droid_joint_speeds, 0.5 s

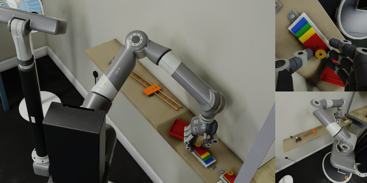R joints 17 61 -90 112 35 95 112, 170 -471 931, 0 0 -100, -6 100 0, 38, tips 0 -32 175, 30 27 177, 0 30 178, -30 27 177. Torso joints 692. Base. Camera -862 -268 2268, 69 6 -72, 17 -98 8

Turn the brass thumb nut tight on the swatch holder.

[-0.04, -0.10, -0.09, -0.05, -0.16, 0.08, 0.02, 0.60, 0.000, -0.017, -0.001, 0.000, 0.027, 0.001, 0.000, 0.023, 0.000, 0.000, 0.027, 0.001, 0.000, 0.000, 0.000, 0.000]
